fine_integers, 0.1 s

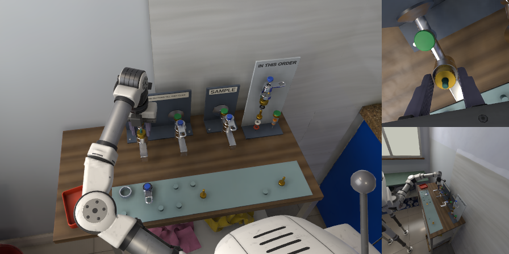R 789 69 107, 0 -1 -100, -38 -92 1, 37. Base. Camera 115 164 924, 60 -24 -76, -34 -94 3
78942,6880,10695,30742,-6112,32,3670,0,0,0

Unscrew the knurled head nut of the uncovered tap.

78940,6878,10713,30746,-6096,31,0,-4,-1,0
